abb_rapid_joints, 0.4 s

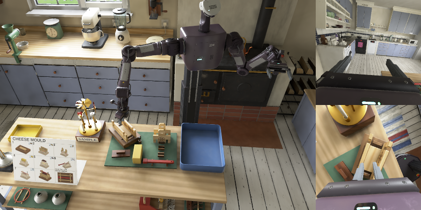R joints 98 90 -126 80 -67 -5 26, 302 -636 167, -11 -16 -98, -81 58 0, 26. L joints -8 24 57 133 -69 -5 -116, 469 367 526, 95 -30 -7, -30 -95 3, 110. Torso joints 888. Base. Camera 1584 -567 1409, -75 11 -66, 17 99 -2
T_ROB_R: MoveAbsJ [98.1,90.4,-126.4,79.7,-66.7,-5.3,26.1], vmax, fine, tool0;
T_ROB_R: g_MoveTo 26.3;
T_ROB_L: MoveAbsJ [-7.9,24.2,56.6,133.1,-69.2,-5.0,-116.4], vmax, fine, tool0;
T_ROB_L: g_MoveTo 110.0;
Set_torso [888.3];
Set_base [0.0,0.0,0.0];

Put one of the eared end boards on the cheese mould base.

T_ROB_R: MoveAbsJ [94.9,96.1,-120.0,95.4,-69.4,-23.6,12.1], vmax, fine, tool0;
T_ROB_L: MoveAbsJ [-7.9,24.3,56.7,133.2,-69.3,-5.0,-116.3], vmax, fine, tool0;
Set_base [0.0,-0.1,0.0];
